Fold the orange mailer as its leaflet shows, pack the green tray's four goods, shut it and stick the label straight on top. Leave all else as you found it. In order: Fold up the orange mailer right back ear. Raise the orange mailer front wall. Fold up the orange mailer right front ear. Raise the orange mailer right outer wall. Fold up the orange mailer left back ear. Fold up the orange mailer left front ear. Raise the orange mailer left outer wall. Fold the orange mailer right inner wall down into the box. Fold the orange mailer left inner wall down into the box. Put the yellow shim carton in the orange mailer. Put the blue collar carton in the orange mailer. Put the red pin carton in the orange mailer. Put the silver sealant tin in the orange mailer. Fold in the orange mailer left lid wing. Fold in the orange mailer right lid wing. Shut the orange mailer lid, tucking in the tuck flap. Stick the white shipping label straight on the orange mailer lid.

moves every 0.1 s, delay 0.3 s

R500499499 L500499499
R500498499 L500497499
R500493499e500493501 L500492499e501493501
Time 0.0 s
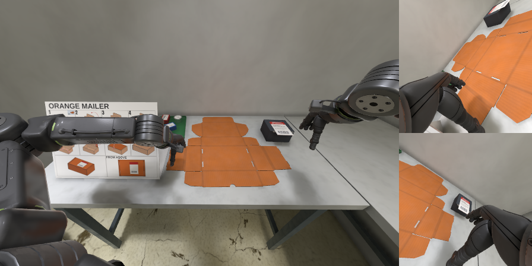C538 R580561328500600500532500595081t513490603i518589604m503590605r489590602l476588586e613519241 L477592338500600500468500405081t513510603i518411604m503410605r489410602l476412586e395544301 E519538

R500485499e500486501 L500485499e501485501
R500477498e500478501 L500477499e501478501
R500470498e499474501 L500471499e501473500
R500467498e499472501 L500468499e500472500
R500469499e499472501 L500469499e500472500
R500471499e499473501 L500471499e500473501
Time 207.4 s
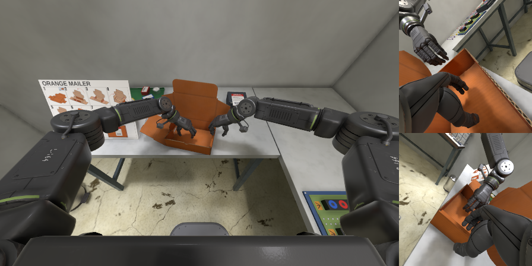C552 R520623347500600500403500523036t513515604i518564606m503564605r490564602l477565592e596560296 L480639355500600499401501515050t512492604i520429605m505429605r492466555l482467550e419567304 E500552

hold
L499506499
Lt501499501i500500501m500499501
hold
hold
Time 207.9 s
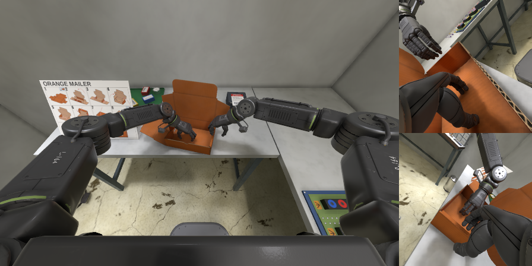C552 R520623348500600500403500523036t513515604i518564606m503564605r490564602l477565592e595560297 L480644356500600500401500514051t512493604i520429605m505430605r492466555l482467550e421571304 E500552

Lt500499500m500499501
R499500501
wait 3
R500504500 Lt501498501
R499507500
R499510500
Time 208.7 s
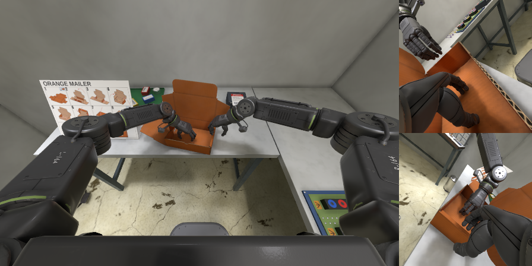C552 R519623348500600500403500523036t513515604i518564606m503564605r490564602l477565592e595561297 L480644356501600500401501514050t512492604i520429606m505430605r492466555l482467550e421571305 E500552

R499511500 L500505499i500500499
R500512500 Lt500495500i500502500m500502500
R501514500500500499500 L499504499t501486498i499506499m500507499r500500498l500500498
R502517500i499500500m500502502 Lt501478496i499510499m500511498l501500498
R502519500m500503503e496506501 L500504499t501480496m500508498r500500497
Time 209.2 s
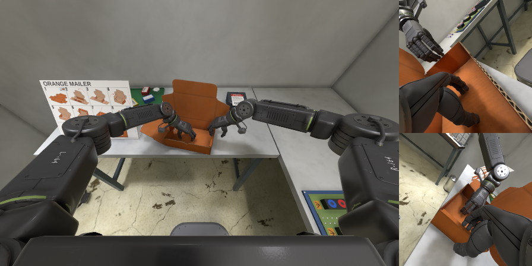C552 R519626349499600500403499523036t513515604i518564606m503562604r490564602l477565592e595562297 L480644356500600500401500514050t513492605i520430605m505430605r492466555l482467550e422571305 E500552

Rm500505505e496504502 Lt501490499i500503500m500501500l501500498
Ri500499500 Lt500504501i501499501m500496501r500500498
Rm499507508 Lt499516503i501494501m500493502r500500502l500500502
R505515499m499508509 Lt500517502i502490501m500492501r500499503
Rm499509509 Lt500518501i502489501
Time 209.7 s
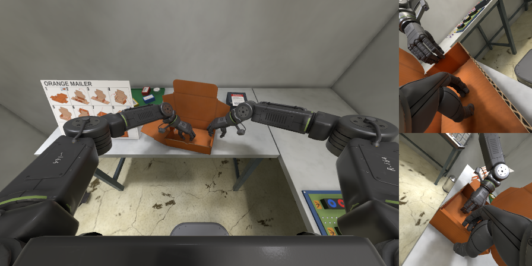C552 R518627350498600502403498523034t513515604i517564606m504559600r490564602l477565592e594563298 L480644356501600500401501514025t513475602i519437604m505438604r492467552l483467548e422572305 E500552

Rm499510509 Lt500518500i501491500m500495500r500500501
R505516499m499511509 Lt500516500
Rm499511509 Lt500512500
Lm500498501
Rm499511509
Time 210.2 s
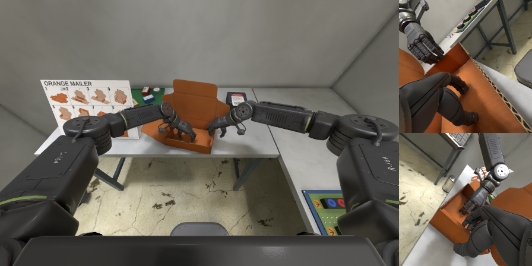C551 R518627350498600502403498523034t513515604i517564606m504559601r490564603l477565592e595563298 L480644357501600500401500514053t513494604i521428605m505429605r492466555l482467550e422572306 E500552

Lt500501500
Lt499498500i499499500m500499501
R505515499 Lt499496500i499501500
R505512499m499512508 Lt500495500i499504500
R505508499m499512507 L497495500t500494500i500504500
R505505499 L490481499t500493500
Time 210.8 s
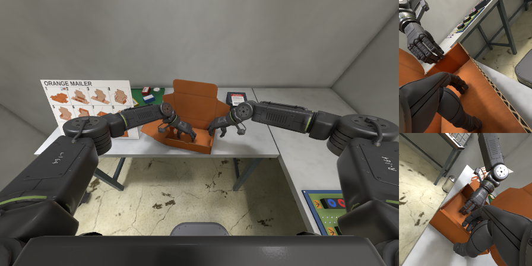C551 R518627350498600502403497523034t513515604i517564606m504559602r490564602l477565592e595563298 L480644357501600501401501514060t513500604i520425605m505429605r492466555l482467550e422572306 E500552

R504504499m499512506 L482473499
L475474502m500501500e479481496
Rm498511504 L473483503
L475492505
Rm498510502 L478497505
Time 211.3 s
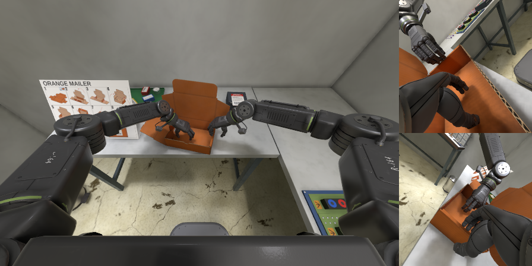C552 R519625349499600501403498523036t513515604i517564606m504563606r490564602l477565592e595562297 L476638355500600500401500514052t513492604i520429605m505428606r492466555l482467550e415567303 E500552

L480499505
L484500504
Rm499509502
Rm499508501 Lt500503500
Lt500504500
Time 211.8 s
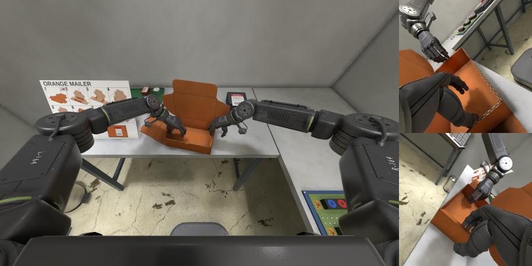C552 R519625348499600501403499523036t513515604i517564606m503564607r490564603l477565592e595562297 L467635357500600500401500514050t513492604i520429605m505428606r492466555l482467550e412566302 E500552

hold
Rm499507502 Lt499505500
L503499499
Rm499506502 L511497497t499505500
L516489496m500501500
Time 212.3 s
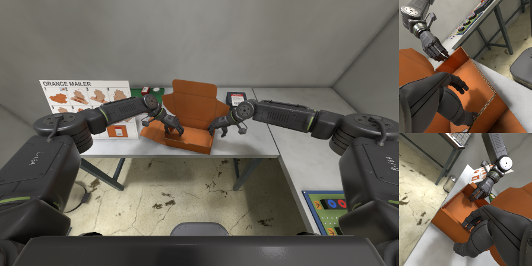C552 R519626348499600501403499523037t513515604i517563606m503565606r490564602l477565592e595562297 L464635358500600500401500514048t513490604i520429605m505428606r492466555l482467550e411566302 E500552

Rm499506502 L518478495t500501500
L514466496t500498500e496479502
Ri501501500m499506502 L508457497
L503461499
L501475499
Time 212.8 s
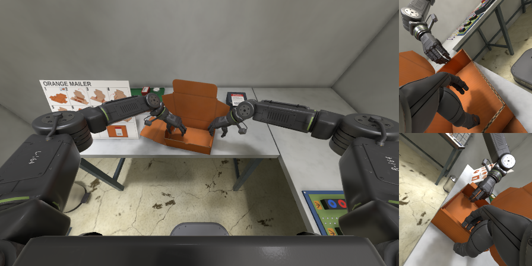C552 R519626348499600501403499523036t513515604i517563605m503565605r490564602l477565592e595562297 L469632357500600500401500514053t512494604i520429605m505429606r492466555l482467550e412564302 E500552

Ri500501500m499505502
hold
Ri500502500
hold
hold
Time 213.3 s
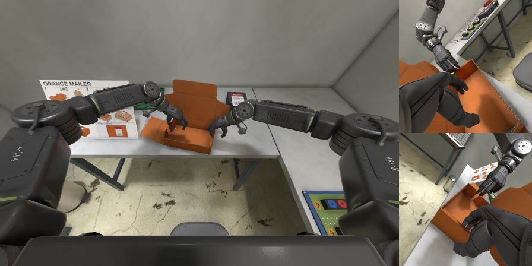C552 R519626348499600501403499523036t513515604i518563605m503565605r490564602l477565592e595562297 L471619356500600500401500514051t512492604i520429605m505429606r492466555l482467550e409557302 E500552

hold
Ri500499500m499504502 L501500501
hold
L501500501
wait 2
L482504504
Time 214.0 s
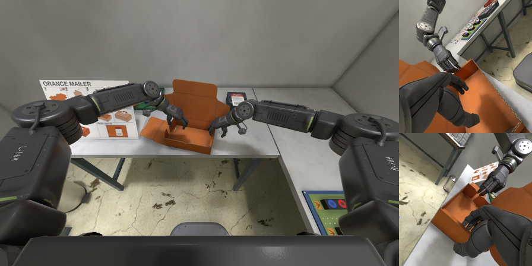C552 R519626348499600501403499523036t513515604i518564605m503564605r490564602l477565592e595562297 L471619356500600500401500514051t512492604i520429605m505429606r492466555l482467550e410557302 E500552

L466509509
Rm500504503 L459517510
L466525508e499513497
L480531504e506514502
L493532502e510516503
L505526499
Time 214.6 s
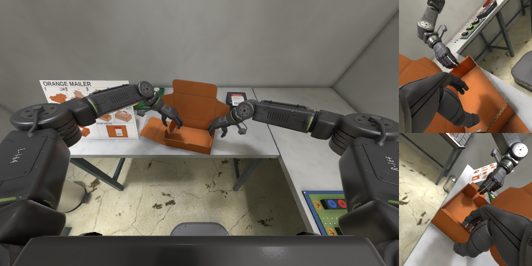C552 R519626348499600501403499523036t513515604i518564605m503564605r490564602l477565592e595562297 L463622359501600500401501514051t512492604i520429605m505429606r492466555l482467550e408559301 E500552

L512517497
L516509496
L516504495
L511502496
Rm499505502 L506500498
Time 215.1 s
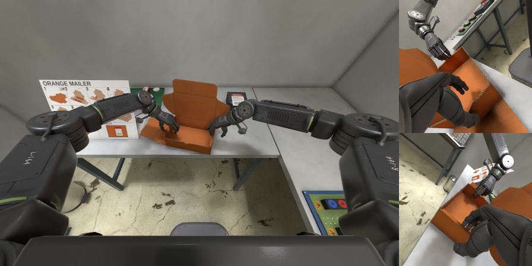C552 R519626348499600501403499523036t513515604i518564605m504564605r490564602l477565592e595562297 L460633359500600500401500514051t512492604i520429605m505429606r492466555l482467550e411565302 E500552

hold
L500498500
L495490501
L491479502
Rm499504503 L491464502
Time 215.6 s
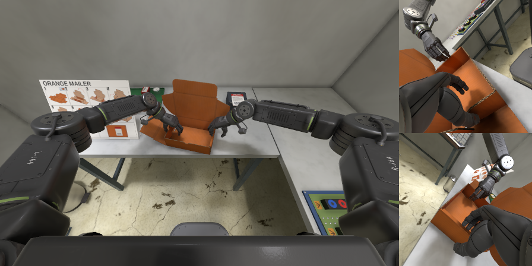C552 R519626348499600501403499523036t513515604i518564605m503564605r490564602l477565592e595562297 L463634358500600500401500514051t512492604i520429605m505429606r492466555l482467550e411565302 E500552

L494455501e490475499
L497464500
hold
L500493500
hold
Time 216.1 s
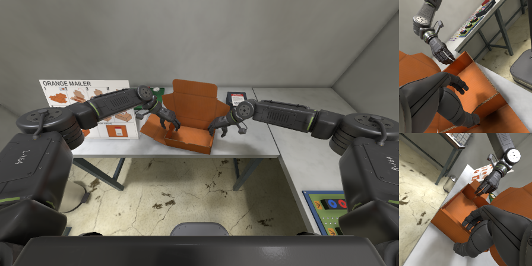C552 R519626348499600501403499523036t513515604i518564605m503563605r490564602l477565592e595562297 L461622359500600501401500514051t512492604i520429605m505429606r492466555l482467550e407558301 E500552

hold
hold
R498491501t500494500i500505500m499512502r500506500l500506500
R491478502499502499500t500489500i500511500m499520501r500511500l500511499
R472475505500504499500t500489500i500511500m500519499r500511500l500510499
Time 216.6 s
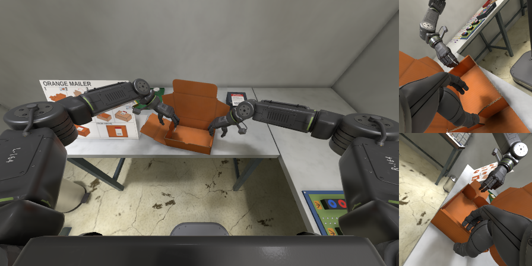C552 R519626348499600501403499523036t513515604i518564605m503563605r490564602l477565592e595562297 L460619359500600500401500514051t512492604i520429605m505429606r492466555l482467550e407557301 E500552

R454482506500505499500m501504498e469488521
R442500507500506500500m501496499l500502499e455496526 L499499497
R440516509500506500500
R451536508m500497500
R465550506
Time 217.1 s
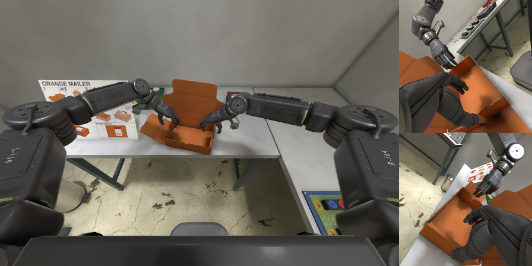C552 R507620350500600500404501528061t513504604i518575605m503579605r490576603l477577591e587558302 L460619359500600500401500514051t512492604i520429605m505429606r492466555l482467550e406557300 E500552

R479556503
R489553501
R495541499e483525498
R500529499 L502499498
R508515497501498500500 L508499499500498500500
